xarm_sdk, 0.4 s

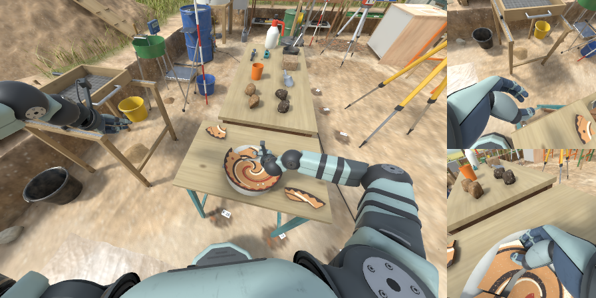R 565 -224 888, 64 52 -57, 38 -85 -36, 9, tips 13 30 104, 19 57 105, 5 46 106, -9 35 49. L 585 289 1117, 47 -64 -61, -27 -76 59, 22, tips 12 -22 104, 20 -56 105, 5 -56 105, -9 -34 55. Base. Head -6 52. Camera 148 -26 1491, 60 -5 -80, -10 -99 -1
right.set_servo_cartesian([564.6, -224.5, 888.3, -147.7, -48.0, -1.0])
right.set_gripper_position(96)
right.move_thumb(13.1, 30.1, 103.6)
right.move_index(19.2, 57.1, 104.5)
right.move_middle(5.2, 46.5, 106.4)
right.move_ring(-8.5, 35.2, 49.2)
left.set_servo_cartesian([585.1, 289.2, 1116.9, 136.1, -31.9, 7.5])
left.set_gripper_position(228)
left.move_thumb(12.4, -22.0, 104.5)
left.move_index(19.7, -56.4, 105.3)
left.move_middle(4.8, -56.1, 104.8)
left.move_ring(-8.8, -33.6, 55.4)
base.move(0.0, 0.0, 0.0)
head.move(-5.9, 51.9)

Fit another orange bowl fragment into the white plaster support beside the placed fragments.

right.set_servo_cartesian([565.6, -223.7, 886.4, -151.0, -46.0, -0.4])
right.set_gripper_position(0)
right.move_thumb(11.9, 31.9, 103.0)
right.move_index(19.2, 57.0, 104.5)
right.move_middle(5.4, 40.1, 103.7)
right.move_ring(-8.6, 35.1, 49.6)
left.set_servo_cartesian([584.9, 288.9, 1116.9, 136.1, -31.9, 7.5])
left.move_thumb(12.3, -22.0, 104.4)
left.move_index(19.7, -56.3, 105.3)
left.move_middle(4.8, -55.6, 104.7)
left.move_ring(-8.8, -33.6, 55.5)
base.move(0.0, 0.1, 0.0)
head.move(-5.8, 51.8)
